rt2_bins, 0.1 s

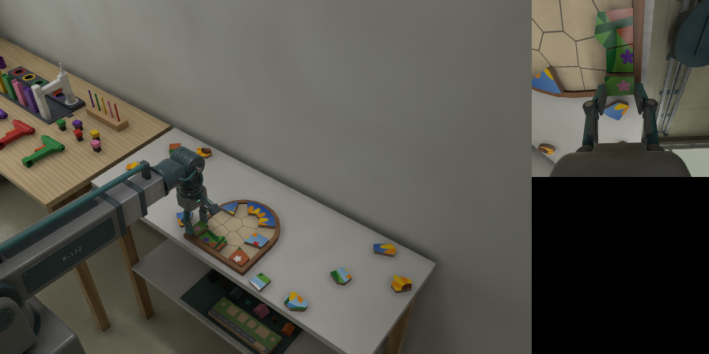R 607 2 44, 0 0 -100, -100 4 0, 44. Base. Camera -45 -809 1116, 57 48 -66, 63 -78 -2

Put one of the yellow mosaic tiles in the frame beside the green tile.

0 128 128 126 128 128 128 149 128 128 128
